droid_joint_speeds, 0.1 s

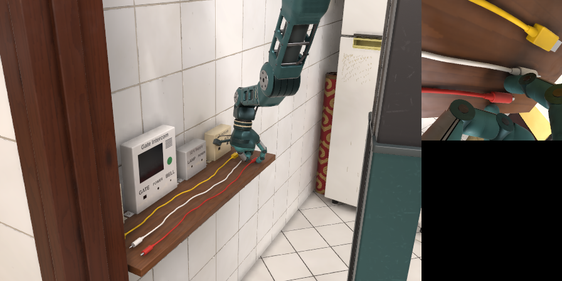R joints 57 20 52 9 -80 48, 278 -368 10, -13 -46 -88, -26 -84 47, 35, tips 0 30 106, 21 12 152, -21 12 152. Torso joints 795. Base. Camera 12 959 611, 28 -89 -36, -96 -29 -1

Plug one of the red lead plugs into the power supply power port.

[-0.01, -0.03, 0.06, 0.00, -0.02, 0.02, 0.76, 0.000, 0.000, 0.000, -0.018, -0.009, -0.014, 0.000, 0.000, 0.000, 0.000, 0.000, 0.000, 0.00]
